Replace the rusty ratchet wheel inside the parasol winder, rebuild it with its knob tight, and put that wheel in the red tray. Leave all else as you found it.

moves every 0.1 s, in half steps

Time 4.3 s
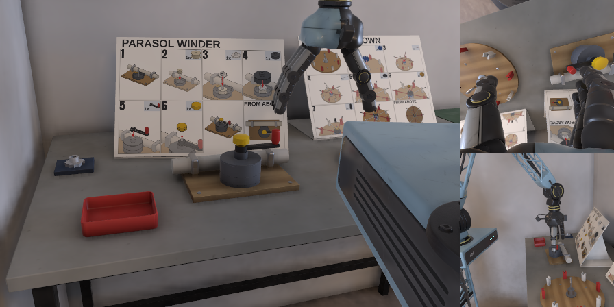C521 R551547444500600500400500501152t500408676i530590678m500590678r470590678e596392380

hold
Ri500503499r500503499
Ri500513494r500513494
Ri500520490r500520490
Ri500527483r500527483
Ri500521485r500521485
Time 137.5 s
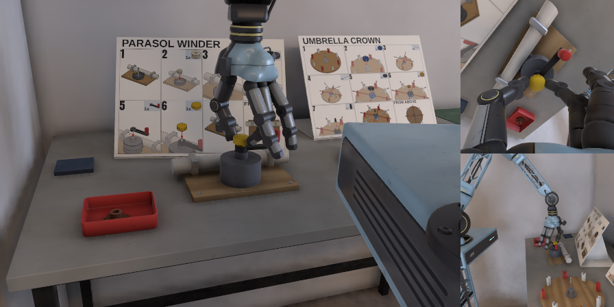C521 R510562437499600500577501436027t500474676i530595676m500524677r470602674e527404364

R502502500498598500500
R500500500498568500500
R500502500500528498500
hold
R500500500500500500500
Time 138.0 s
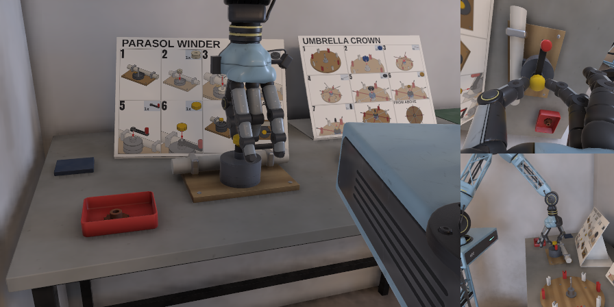C521 R510562437500600500539500408027t500474676i530595676m500524677r470602674e520406360

hold
hold
hold
hold
Rt500513496m500482494r500506497
R500500500t500506498m500491497r500503498
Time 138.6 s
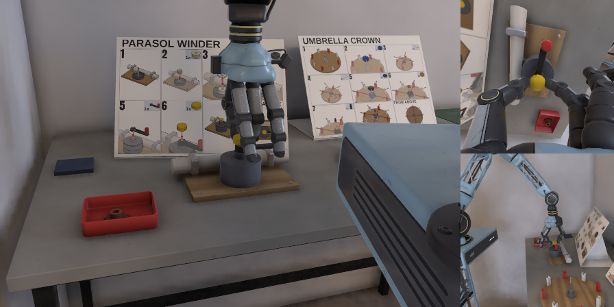C521 R510562437500600500539500408027t500474676i530595676m500524677r470604673e520406360

R500498500t500499500m500499500r500499500
Rm500501500r500496503
Rt500499500r500499501
hold
R500498500t500498500i500504498m500501500r500502499
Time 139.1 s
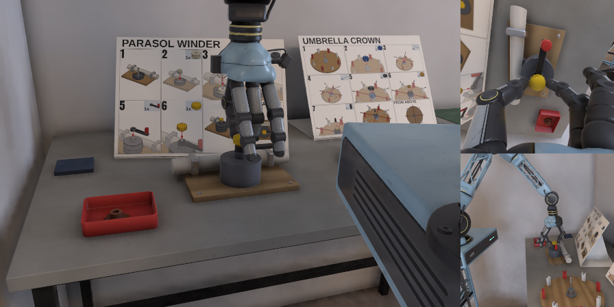C521 R510562437500600500538500408031t500472676i530595675m500526678r470603673e520406360

R502482500t500494500i500508496m500505500r500505497
R502464500t500490500i500515492m500510500r500513491
R500440498t500489500i500521488m500512500r500511493e515476466
R500424500t500489499i500517489m500512500r500513490e510476451
R500420500t500489499i500512491m500511500r500511491e513476450
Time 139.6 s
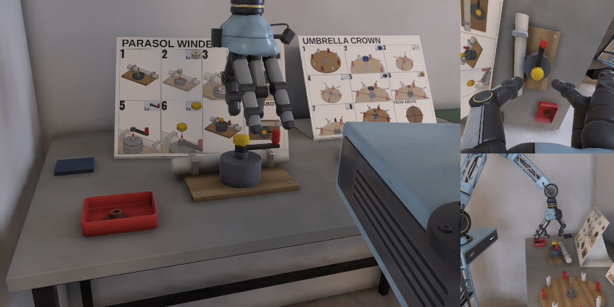C521 R510548437499600500538500408058t500459676i530618662m500540678r470617663e523402353

R500426500t500492500i500505495r500509492e510482455
R500442502i500508493e500490461
R500460500i500508493e498496473
R500480500i500505496
Rt500499500i500502498r500501499
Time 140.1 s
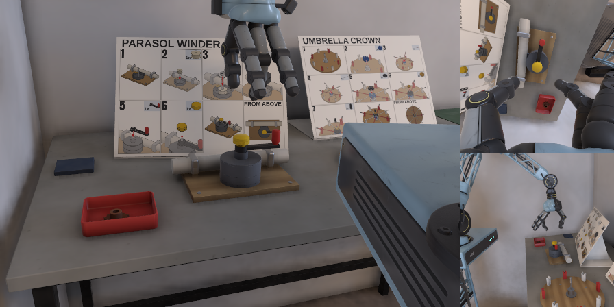C521 R510537436499600500538500408069t500453676i530624658m500546678r470624657e525398344

hold
hold
hold
hold
hold
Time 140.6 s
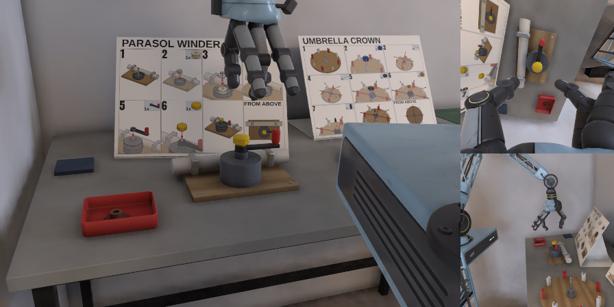C521 R510537437500600500538500408069t500453676i530624657m500546678r470624657e525399344

hold
hold
hold
hold
hold
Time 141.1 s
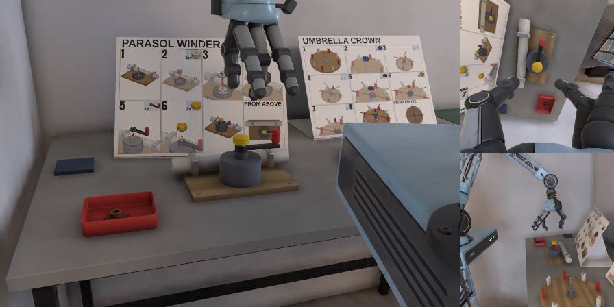C521 R510537437500600500538500408069t500453676i530624657m500546678r470624657e525399344

done
